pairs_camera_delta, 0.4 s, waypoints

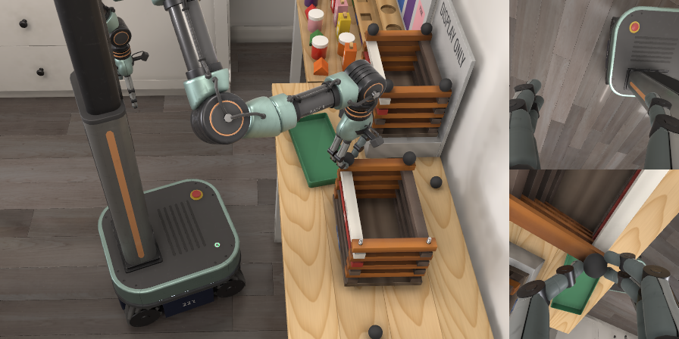R 221 -30 1411, -1 64 77, -79 47 -40, 23, tips 0 -21 145, 12 20 146, -12 19 146. L -417 -267 1994, -1 64 77, 36 72 -59, 126, tips 0 75 145, 12 -74 147, -12 -74 147. Base. Camera 2044, 1 -64 -77

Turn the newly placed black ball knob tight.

R: position x=+0 y=+0 z=+1 rotation rx=+0.0 ry=-0.3 rz=-0.4 grip=+8 thumb thumb_x=+0 thumb_y=-4 thumb_z=+0 index index_x=+0 index_y=+4 index_z=+0 middle middle_x=+0 middle_y=+5 middle_z=+0 | L: position x=+0 y=+0 z=+0 | base forward=+0 left=+0 turn_left=+0.0
